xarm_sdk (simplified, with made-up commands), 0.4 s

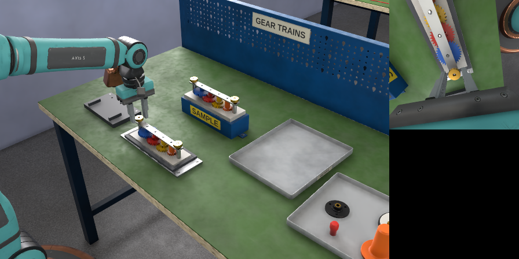R 532 -168 82, 0 -1 -100, -86 51 -1, 35. Camera -459 -861 834, 74 37 -56, 42 -91 -5
arm.set_servo_cartesian([532.0, -167.9, 81.6, -179.6, -0.1, -120.7])
arm.set_gripper_position(272)

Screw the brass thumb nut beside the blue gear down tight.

arm.set_servo_cartesian([532.2, -168.1, 81.6, -180.0, 0.2, -56.2])
